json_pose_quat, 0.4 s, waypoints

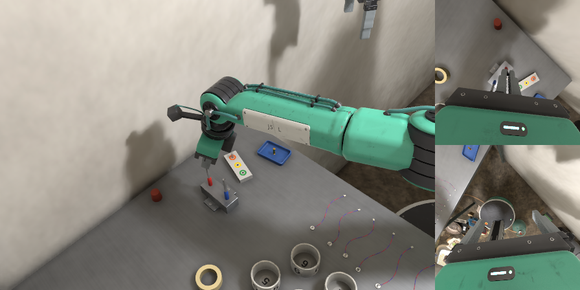R 436 -248 299, 0 0 -100, 0 -100 0, 110. L 824 -27 122, 28 -11 -95, -36 -93 0, 6. Camera 764 568 818, 3 -68 -73, -99 7 -11
{"right": {"position": [0.436, -0.248, 0.299], "rotation": [0.000, -1.000, 0.000, 0.001], "gripper": 0.110}, "left": {"position": [0.824, -0.027, 0.122], "rotation": [0.030, 0.972, -0.181, 0.148], "gripper": 0.006}}

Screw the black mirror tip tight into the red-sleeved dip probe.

{"right": {"position": [0.435, -0.249, 0.299], "rotation": [0.000, -1.000, 0.000, 0.000]}, "left": {"position": [0.826, -0.026, 0.122], "rotation": [0.080, 0.839, -0.523, 0.129], "gripper": 0.000}}
